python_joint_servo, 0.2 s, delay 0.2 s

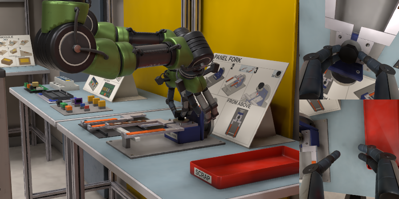R joints -4 -12 105 50 -67 78, 483 -99 150, 45 13 -88, -3 -99 -16, 40, tips 0 -29 145, 12 28 147, -12 28 147. L joints -11 19 67 -25 -93 -75, 568 139 99, 1 -24 -97, -6 97 -25, 35, tips 0 27 144, 12 -25 146, -12 -25 146. Torso joints 845. Base. Camera -311 -1164 439, 50 85 -18, 86 -51 -1
right.servo_j([-0.073, -0.218, 1.824, 0.880, -1.163, 1.362])
right.gripper.move(0.040)
right.move_thumb(0.000, -0.029, 0.145)
right.move_index(0.012, 0.028, 0.147)
right.move_middle(-0.012, 0.028, 0.147)
left.servo_j([-0.196, 0.329, 1.176, -0.436, -1.624, -1.306])
left.gripper.move(0.035)
left.move_thumb(0.000, 0.027, 0.144)
left.move_index(0.012, -0.025, 0.146)
left.move_middle(-0.012, -0.025, 0.146)
torso.move(0.845)
base.move(0.000, 0.000, 0.000)

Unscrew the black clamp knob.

right.servo_j([-0.072, -0.217, 1.822, 0.881, -1.163, 1.362])
right.move_index(0.012, 0.028, 0.146)
right.move_middle(-0.012, 0.028, 0.146)
left.servo_j([-0.180, 0.366, 1.124, -0.139, -1.927, -0.317])
left.gripper.move(0.021)
left.move_thumb(0.000, -0.001, 0.133)
left.move_index(0.012, -0.004, 0.138)
left.move_middle(-0.012, -0.004, 0.138)
